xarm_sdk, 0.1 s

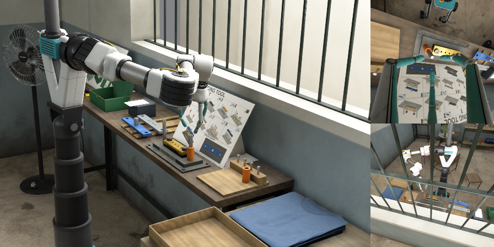R 432 -281 183, 10 30 -95, 36 88 32, 50, tips 0 -31 200, 27 16 199, -27 16 199. Base. Camera -883 -1799 916, 60 72 -34, 77 -64 1
arm.set_servo_cartesian([432.0, -280.5, 182.6, 161.6, -0.9, 157.9])
arm.set_gripper_position(243)
arm.move_thumb(0.0, -31.3, 199.7)
arm.move_index(27.2, 15.9, 199.4)
arm.move_middle(-27.0, 15.8, 199.3)
base.move(0.0, 0.0, 0.0)

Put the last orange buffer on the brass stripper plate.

arm.set_servo_cartesian([439.5, -316.2, 207.1, 166.8, 1.7, 151.1])
arm.set_gripper_position(244)
arm.move_thumb(0.0, -31.1, 199.2)
arm.move_index(26.7, 16.3, 199.4)
arm.move_middle(-26.8, 16.0, 199.3)
